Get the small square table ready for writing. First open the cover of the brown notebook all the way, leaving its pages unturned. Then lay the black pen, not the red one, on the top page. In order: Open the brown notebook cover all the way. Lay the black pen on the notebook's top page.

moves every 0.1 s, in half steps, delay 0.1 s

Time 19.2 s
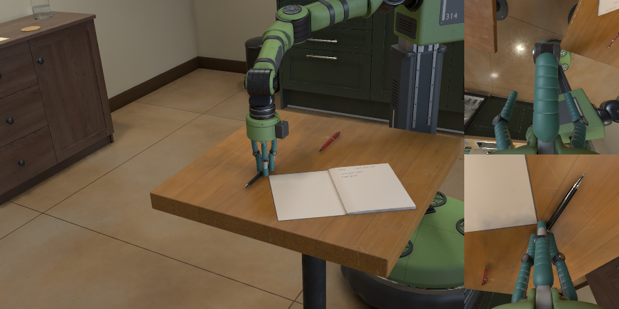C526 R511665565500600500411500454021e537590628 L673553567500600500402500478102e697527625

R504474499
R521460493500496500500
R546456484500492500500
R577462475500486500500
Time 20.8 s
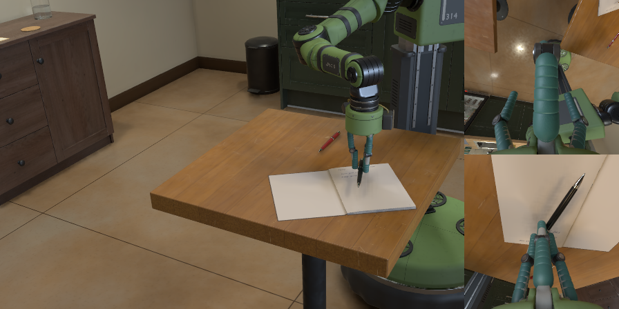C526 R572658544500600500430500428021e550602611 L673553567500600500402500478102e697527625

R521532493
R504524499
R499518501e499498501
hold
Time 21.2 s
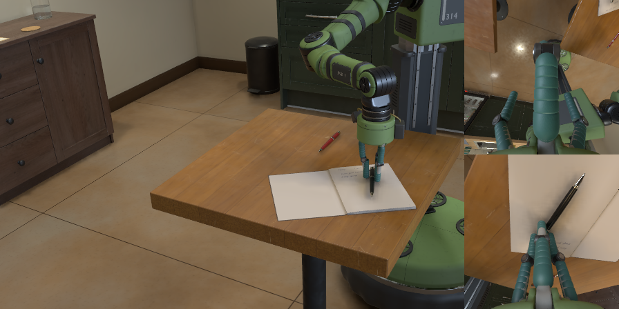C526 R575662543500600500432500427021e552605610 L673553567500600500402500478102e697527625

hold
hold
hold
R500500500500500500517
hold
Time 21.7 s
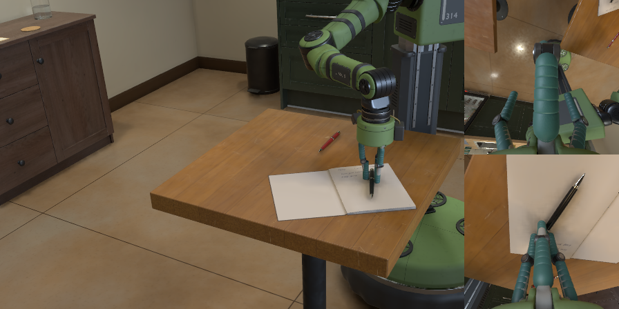C526 R575663543500600500432500427021e552604610 L673553567500600500402500478102e697527625

hold
hold
R500492500
R500480500
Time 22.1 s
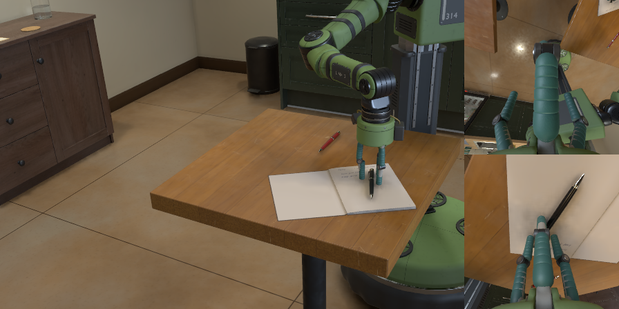C526 R575663544500600500432500427038e552604610 L673553567500600500402500478102e697527625

R500454500500500500524
R500428500
R500406500500500500540
R500392500500500500529
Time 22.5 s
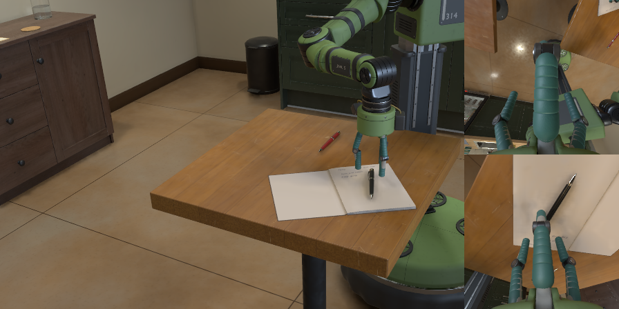C526 R575652543500600500432500427077e551601609 L673553567500600500402500478102e697527625

R500398500500500500524
R500416500
R500444500
hold
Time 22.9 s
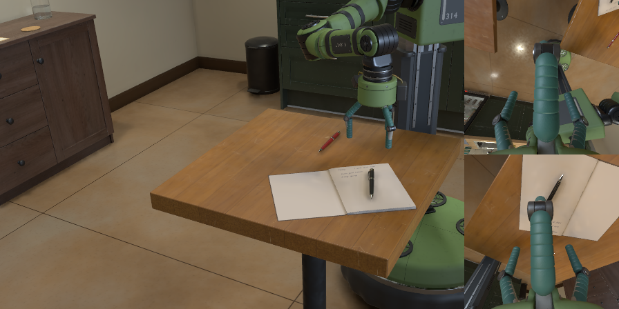C526 R574636543500600499432499427101e550596607 L673553567500600500402500478102e697527625

R500490500
hold
hold
hold
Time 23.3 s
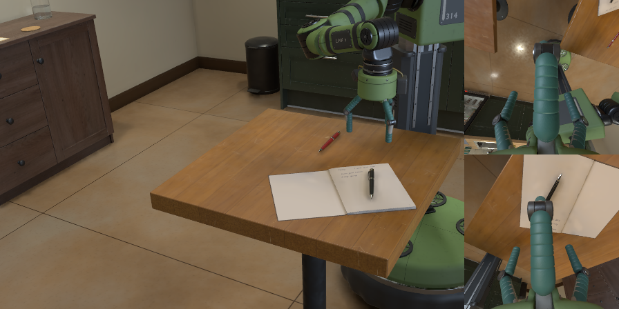C526 R574635544500600500432500427101e551596607 L673553567500600500402500478102e697527625

hold
hold
hold
hold
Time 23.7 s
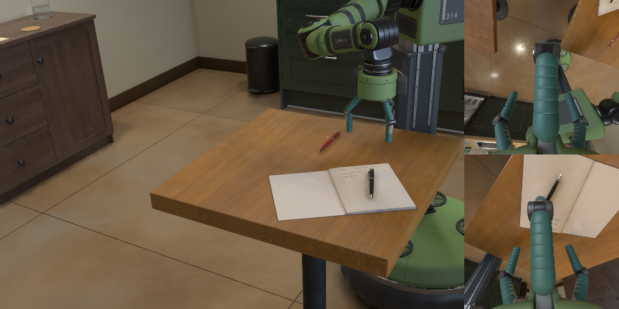C526 R574635543500600500432500427101e551596607 L673553567500600500402500478102e697527625

hold
hold
hold
hold
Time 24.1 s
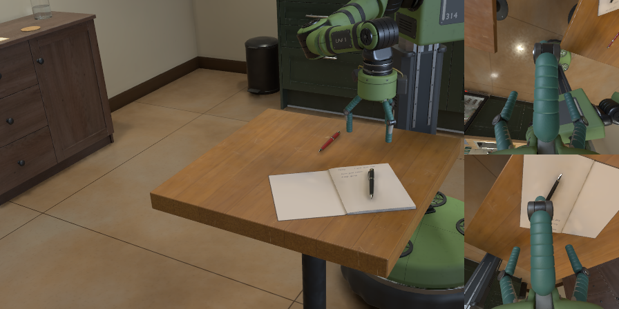C526 R574635543500600500432500427101e551596607 L673553567500600500402500478102e697527625

done
